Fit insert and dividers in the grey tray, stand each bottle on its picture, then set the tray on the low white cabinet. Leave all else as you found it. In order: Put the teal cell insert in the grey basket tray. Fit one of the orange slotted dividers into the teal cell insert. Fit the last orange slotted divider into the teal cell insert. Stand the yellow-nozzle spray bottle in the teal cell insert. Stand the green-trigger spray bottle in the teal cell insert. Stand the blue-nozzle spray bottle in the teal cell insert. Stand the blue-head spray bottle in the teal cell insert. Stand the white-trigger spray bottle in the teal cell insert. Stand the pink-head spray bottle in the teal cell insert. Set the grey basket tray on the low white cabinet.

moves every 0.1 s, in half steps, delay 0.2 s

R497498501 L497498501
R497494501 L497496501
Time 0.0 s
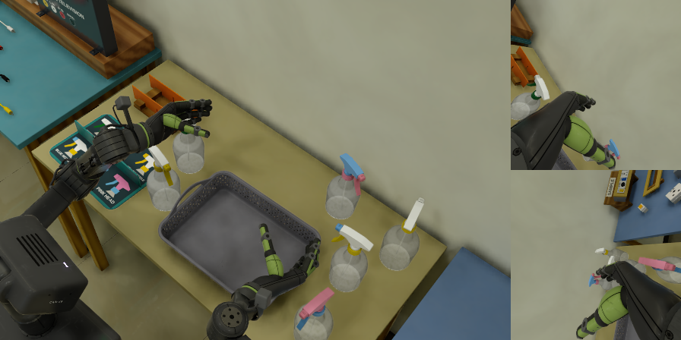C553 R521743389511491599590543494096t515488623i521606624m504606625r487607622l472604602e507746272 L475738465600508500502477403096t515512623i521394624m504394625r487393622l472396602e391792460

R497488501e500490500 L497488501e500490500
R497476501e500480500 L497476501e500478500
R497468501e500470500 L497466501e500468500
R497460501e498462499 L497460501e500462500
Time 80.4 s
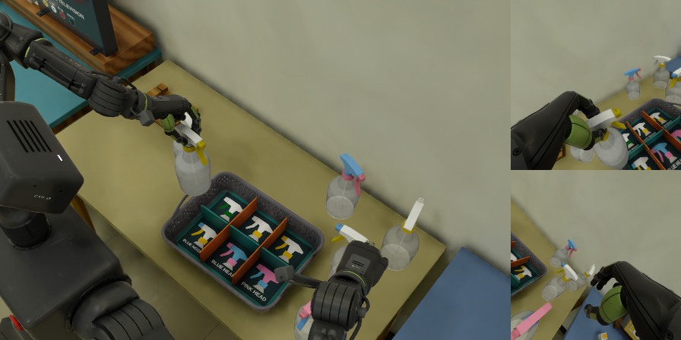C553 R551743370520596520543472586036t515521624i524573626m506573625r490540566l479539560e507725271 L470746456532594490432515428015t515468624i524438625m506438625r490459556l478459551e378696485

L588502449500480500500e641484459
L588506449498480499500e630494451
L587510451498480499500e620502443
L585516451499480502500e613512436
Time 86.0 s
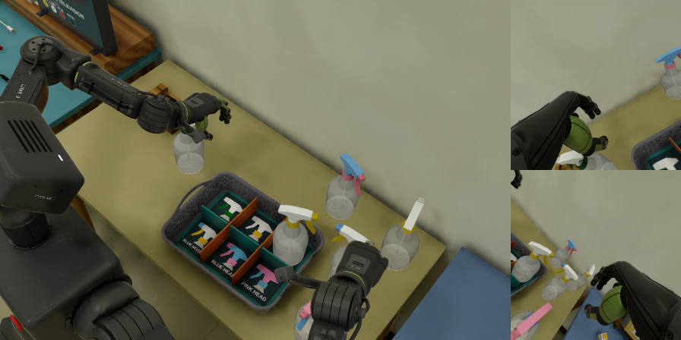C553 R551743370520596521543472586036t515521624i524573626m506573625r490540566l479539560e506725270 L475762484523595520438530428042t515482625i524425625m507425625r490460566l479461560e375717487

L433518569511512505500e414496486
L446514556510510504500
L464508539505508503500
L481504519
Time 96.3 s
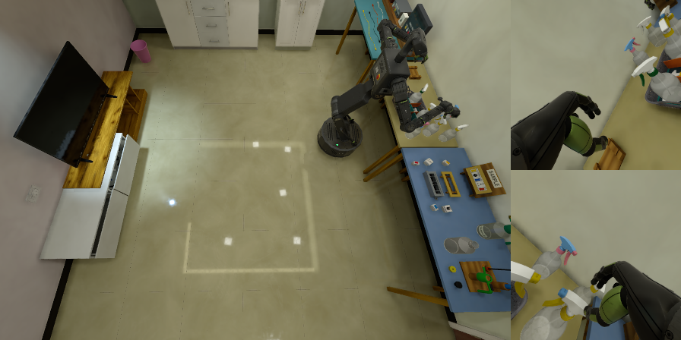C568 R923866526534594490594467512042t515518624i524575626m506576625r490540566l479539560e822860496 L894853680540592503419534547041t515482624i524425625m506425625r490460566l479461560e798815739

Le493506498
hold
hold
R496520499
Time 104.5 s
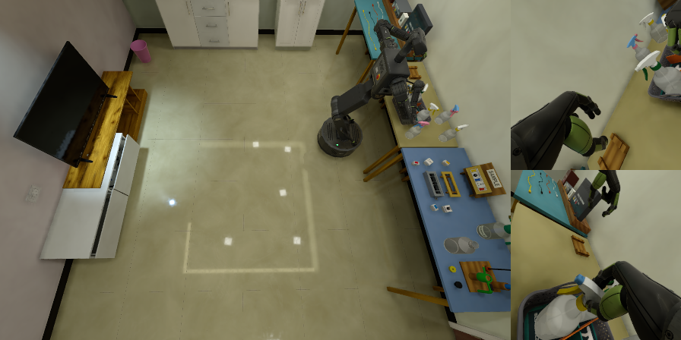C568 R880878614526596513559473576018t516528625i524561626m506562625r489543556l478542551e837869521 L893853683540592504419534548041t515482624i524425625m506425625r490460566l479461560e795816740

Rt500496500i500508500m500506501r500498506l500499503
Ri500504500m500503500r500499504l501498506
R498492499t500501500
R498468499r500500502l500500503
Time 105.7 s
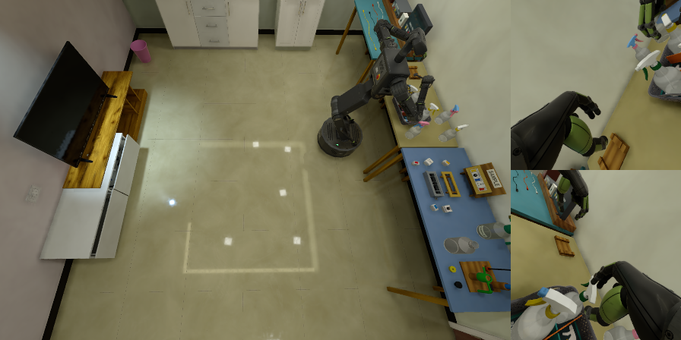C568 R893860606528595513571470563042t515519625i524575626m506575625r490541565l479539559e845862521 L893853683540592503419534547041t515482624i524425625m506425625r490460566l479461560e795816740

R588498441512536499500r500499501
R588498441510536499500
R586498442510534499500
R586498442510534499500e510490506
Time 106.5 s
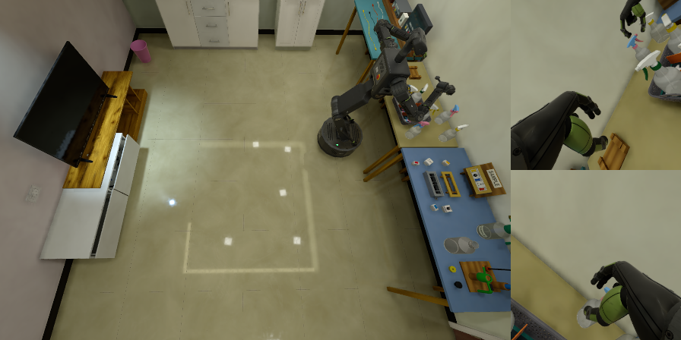C568 R933861580534594511593465512042t515519625i524575626m506575625r490540566l479539559e848859523 L893853683540592504419534548041t515482624i524425625m506425625r490460566l479461560e795816740

R586510444510534499500
R583514447510534497500
R577514448508532498500
R559510459506524498500
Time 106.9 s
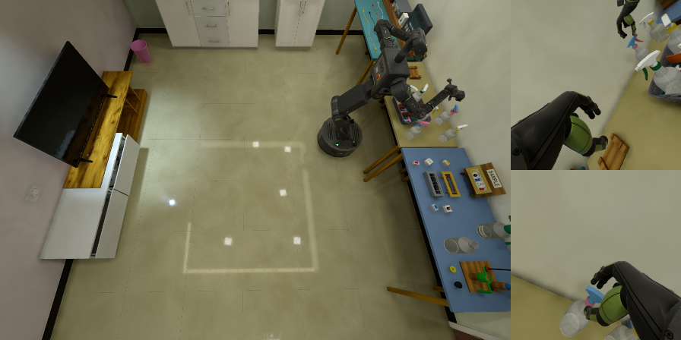C568 R953863568536593509593466485042t515519625i524575626m506575625r490540566l479539559e853855530 L893853683540592504419534547041t515482624i524425625m506425625r490460566l479461560e795816740

R538506473504516499500
R519502487501510498500
hold
hold
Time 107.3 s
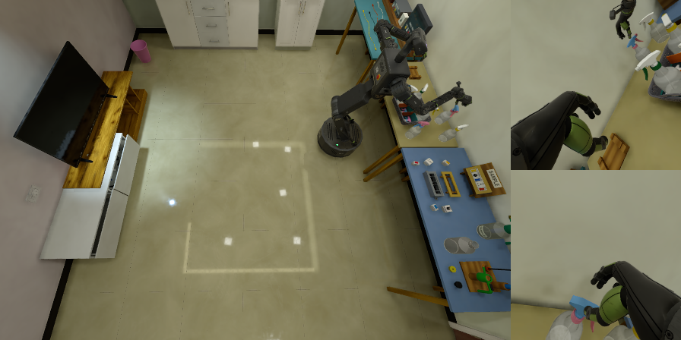C568 R965866560537593507589467468042t515518625i524575626m506575625r490540566l479539559e857851535 L893853683540592504419534547041t515482624i524425625m506425625r490460566l479461560e795816740

hold
R493522498502496499500
R492546500
R494554500502496501500
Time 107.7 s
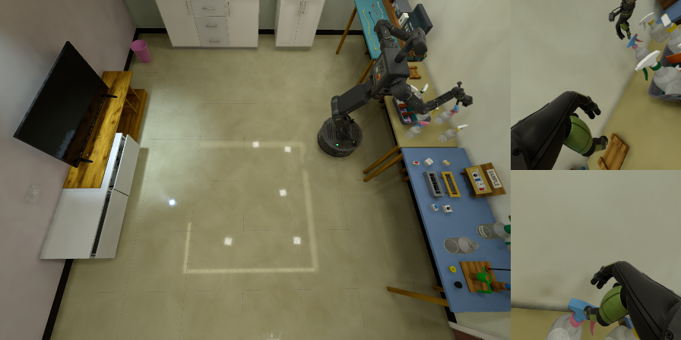C568 R965867561538592506588466468042t515519625i524575626m506575625r490540566l479539559e856852535 L893853683540592504419534547041t515482624i524425625m506425625r490460566l479461560e795816740

R496546499
R498532499e494508502
R498518499e498502499
hold
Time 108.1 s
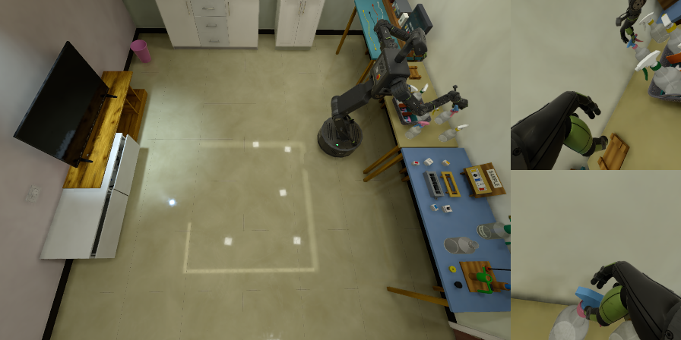C568 R964878561537593509589467470042t515518625i524575626m506575625r490540566l479539559e854856535 L893853683540592504419534548041t515482624i524425625m506425625r490460566l479461560e795816740

R498500499
hold
Rt500506500i500494500m500495500
hold
Ri500494500m500495500
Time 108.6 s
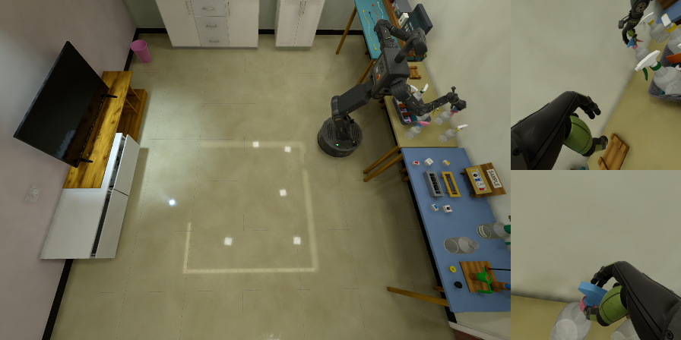C568 R964880561537592508589467470042t515519625i524575626m506575625r490540566l479539559e854856535 L893853683540592504419534547041t515482624i524425625m506425625r490460566l479461560e795816740

Rt500505500i500493500m500495500
Rt500505500i500493500m500495500
Rt500505500i499493500m500495500
Rt500505500i499493500m500495500
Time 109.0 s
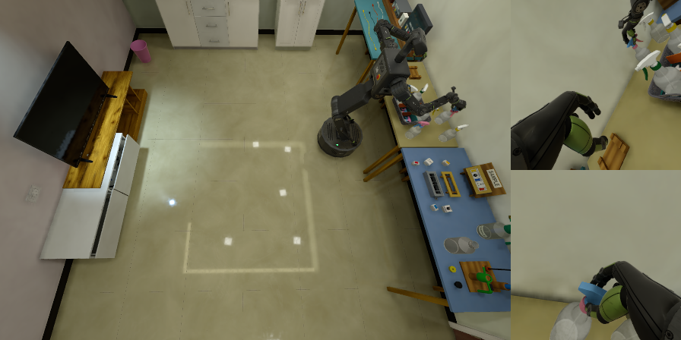C568 R964880561537592508589467470027t515526625i524567626m506568625r490540566l479539559e854856535 L893853683540592504419534547041t515482624i524425625m506425625r490460566l479461560e795816740

Rt500505500i500497500m500495500
Rt500500499i500499499m500495500
Rm500498500
Rt501508498i499493498m500498499r500500499
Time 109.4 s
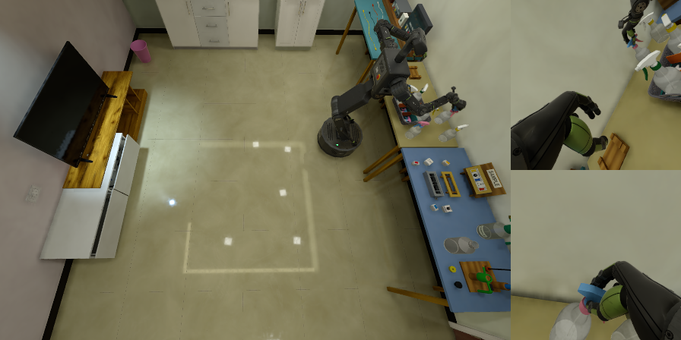C568 R964880561537592509589467470019t515529625i524562627m506562625r490540566l479539559e854856535 L893853683540592504419534547041t515482624i524425625m506425625r490460566l479461560e795816740

Rt502515497i499491498m500497498r500500497l500500498
Rt502519495i499490497m500495497l501500497
Rt502517495i498490497m499494497r500500497
R498484499r500500497l501501497
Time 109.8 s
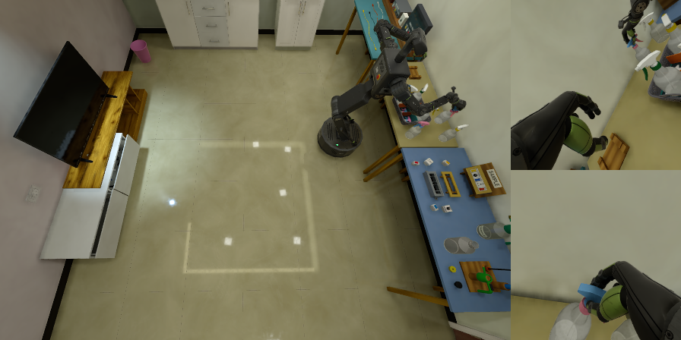C568 R964880561537592508589467470017t515530624i524561626m507562625r490540564l479539558e854856535 L893853683540592504419534547041t515482624i524425625m506425625r490460566l479461560e795816740

R495458497
R487432499499498498500r500500497l500500498
R476416504500494500500r500501497l500500498
R467408507501490502500
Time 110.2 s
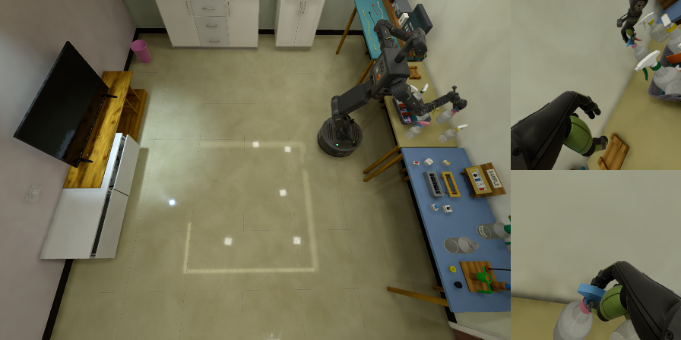C568 R964874561537592508589467470016t514530624i524561626m506561625r490540561l479540555e854855533 L893853683540592504419534548041t515482624i524425625m506425625r490460566l479461560e795816740

R461404508500488500500r500501497l500501498
R457404510500486500500e508470475
R455406510501486502500e510466477
R456404512501486502500r500501499l500501499e512464484
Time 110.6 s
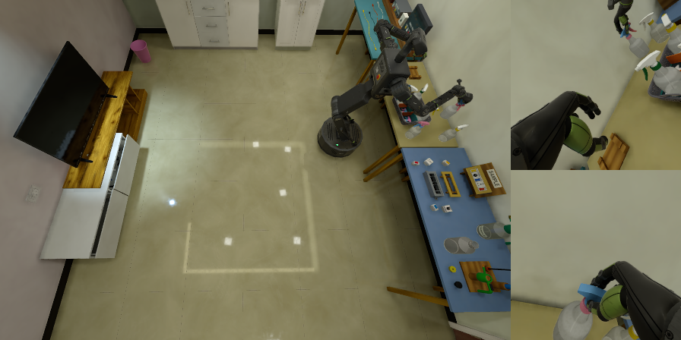C568 R956854563537592511591467477016t514530624i524561626m506561625r490541558l478541553e856850528 L893853683540592503419534547041t515482624i524425625m506425625r490460566l479461560e795816740

R455406510501486502500
R450406514501484502500
R442414516501482502500r500502499
R432424518501478502500
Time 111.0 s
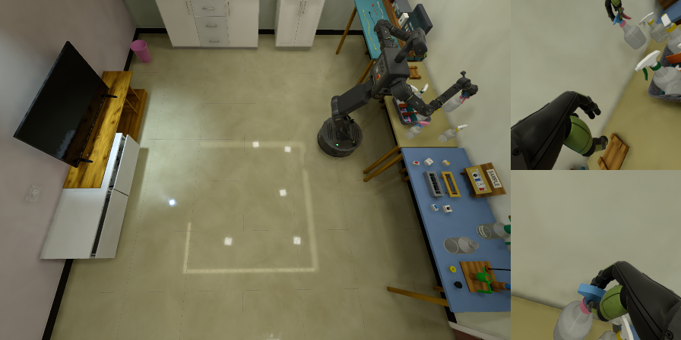C568 R947834566534593515594468487016t514530624i524561626m506561625r490542557l478542551e858842525 L893853683540592503419534547041t515482624i524425625m506425625r490460566l479461560e795816740

R423438521499476502500
R413454523499472502500
R408470527501470504500
R404486528501468504500
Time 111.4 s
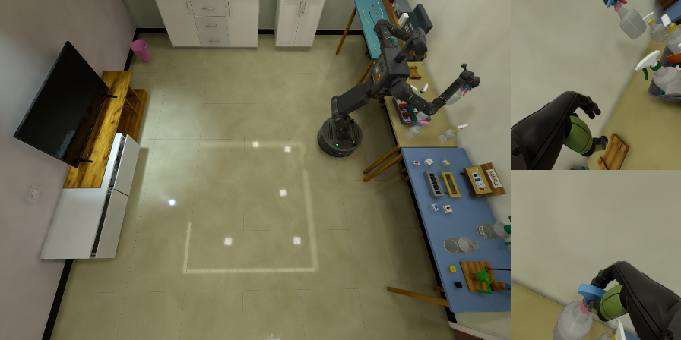C568 R931818571530593520595469503016t514530624i524561626m506561625r490543556l478542551e859838523 L893853683540592504419534547041t515482624i524425625m506425625r490460566l479461560e795816740

R402494528501468504500
R402500528501468504500e490508484
R403504530499468504500e486500471
R404516528499470504500e483510474
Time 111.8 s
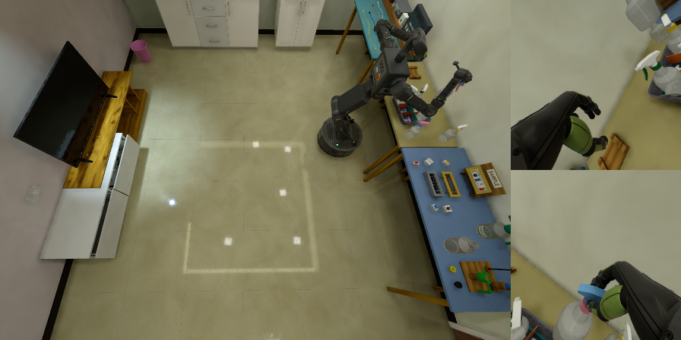C568 R910815578523594527592470526016t514530624i524561626m506561625r490543556l478542551e857840520 L893853683540592503419534548041t515482624i524425625m506425625r490460566l479461560e795816740

R410532526501470504500e476520471
R424554525501474504500e465536464
R441576518501480504500e457552470
R460590513501486504500
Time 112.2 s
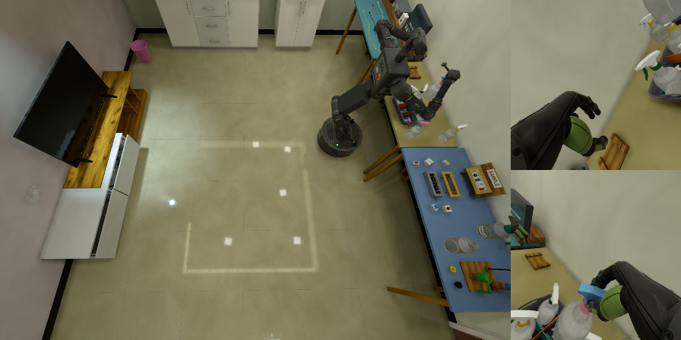C568 R890820584515594530584472546016t514530624i524561626m506561625r490543556l478542551e851844513 L893853683540592503419534548041t515482624i524425625m506425625r490460566l479461560e795815740

R479598506502492501500
R490598503
R492594500500498500500
R494580500
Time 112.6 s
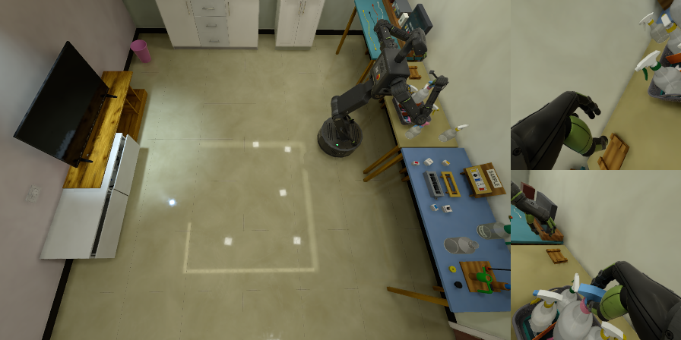C568 R882841587511594532580473553016t514530624i524561626m506561625r490543556l478542551e838859508 L893853683540592503419534547041t515482624i524425625m506425625r490460566l479461560e795816740

R496558499
R498534499
hold
hold
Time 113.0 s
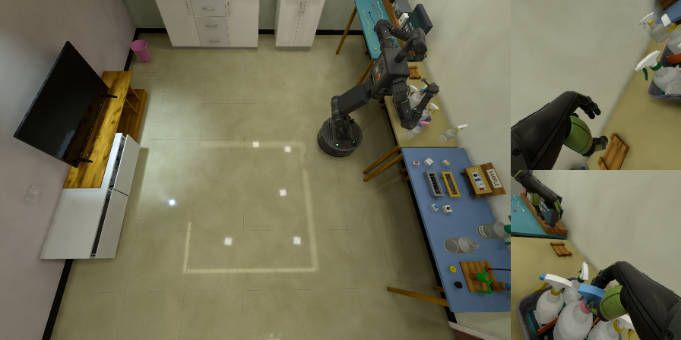C568 R882857587511594532580473554016t514530624i524561626m506561625r490543556l478542551e828866506 L893853683540592503419534547041t515482624i524425625m506425625r490460566l479461560e795816740

hold
R499522502
R500546506
R499556502
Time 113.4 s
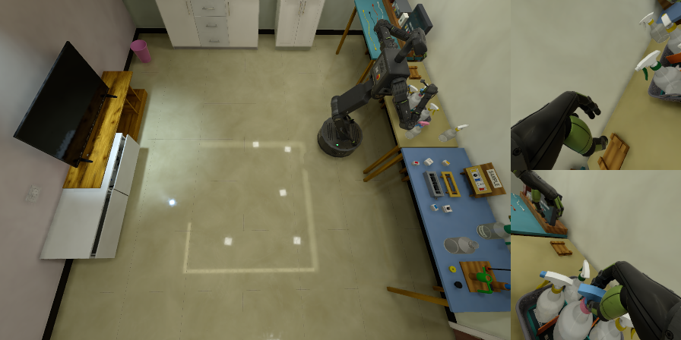C568 R882858587511594532580473554016t514530624i524561626m506561625r490543556l478542551e827867506 L893853683540592504419534547041t515482624i524425625m506425625r490460566l479461560e795816740

R499556498
R499554498
R498548499
R498534499
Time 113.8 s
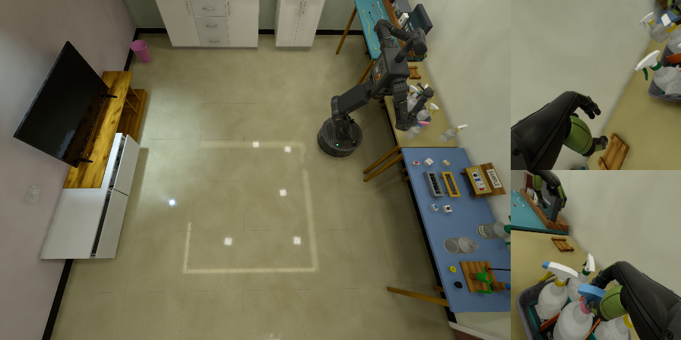C568 R882871588510594532580473554016t514530624i524561626m506561625r490543556l478542551e819872506 L893853683540592503419534548041t515482624i524425625m506425625r490460566l479461560e795816740

R498520499t502512497i499493498m500496499
Rt501504499i500498499m500499499
Rt500499500i500501500m500501500
Rt500497500i500503500m500503500
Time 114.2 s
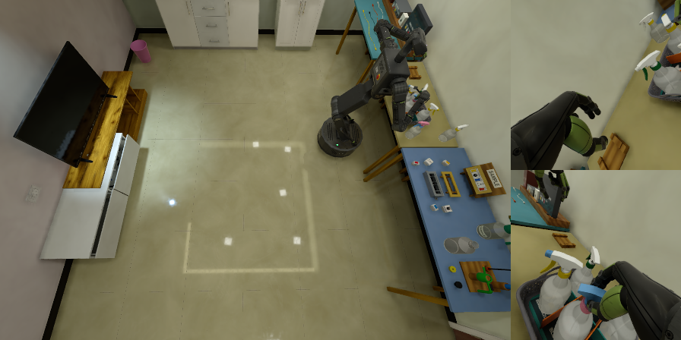C568 R882878588511594532580473554016t514530624i524561626m506561625r490543556l478542551e816874506 L893853683540592504419534548041t515482624i524425625m506425625r490460566l479461560e795816740

Rt500495500i500505500m500505500
Rt501493500i500509500m500508501r500498504l501498502
Rt501496500i500507500m500505501r500499503l500499503
Ri500503500r500498507l501498506
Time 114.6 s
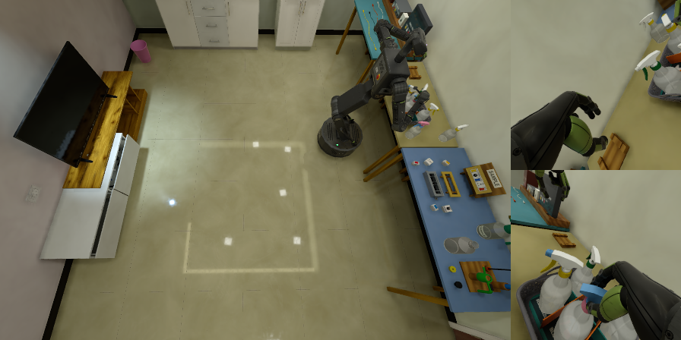C568 R882878588511594532580473554027t514525624i524567626m506567625r490543556l478541552e816874506 L893853683540592504419534547041t515482624i524425625m506425625r490460566l479461560e795816740

R499494498r500499504
R499470498l500500503
R499442496t500496500i500505500m500505500r500500502l500500502
R502422491502504499500t500495500l500500502
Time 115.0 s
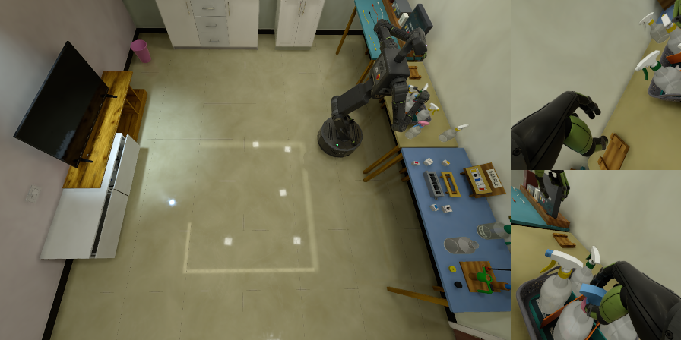C568 R882876588511594532580473553032t515523624i524570626m506570626r490541562l479539557e817873506 L893853683540592504419534547041t515482624i524425625m506425625r490460566l479461560e795816740

R510416485502510499500m500505500r500500502
R527440468502520499500r500500502
R541474452504530501500
R545492444506536500500r500499501
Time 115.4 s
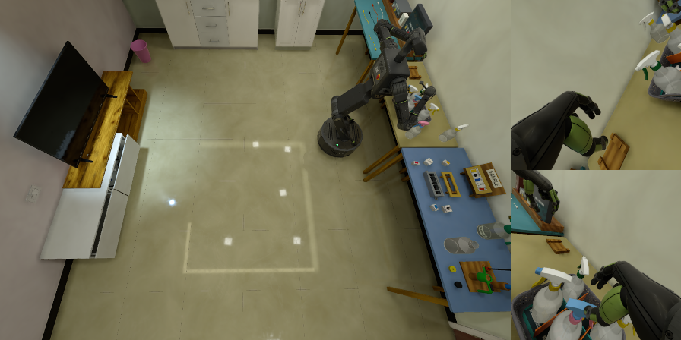C568 R886860585514594532584472546042t515519624i524575626m506575626r490541565l478539559e826868506 L893853683540592504419534547041t515482624i524425625m506425625r490460566l479461560e795816740

R545496444506536498500
R546498446505536497500
R548500448506536498500
R548500448504536499500
